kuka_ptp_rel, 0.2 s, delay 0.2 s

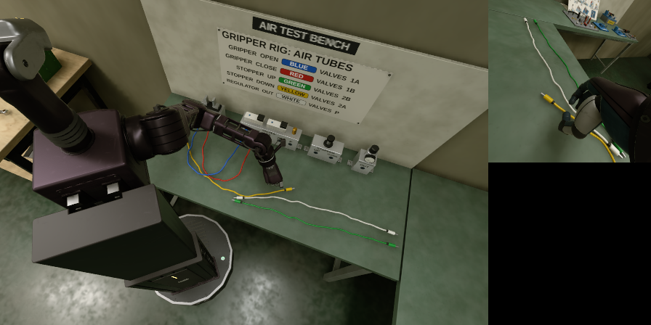R joints 47 11 125 106 -59 -54 59, 36 -498 78, 12 -26 -96, -99 2 -13, 8, tips 15 25 91, 15 54 92, 6 37 62, -8 34 56, -18 33 50. Torso joints 865. Base. Camera -328 -222 1046, 44 -16 -89, -33 -94 1

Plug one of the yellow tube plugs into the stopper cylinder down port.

PTP_REL {A1 -0.34, A2 0.28, A3 0.08, A4 -0.44, A5 -0.75, A6 0.42, A7 1.53}
GRIP(8.2)
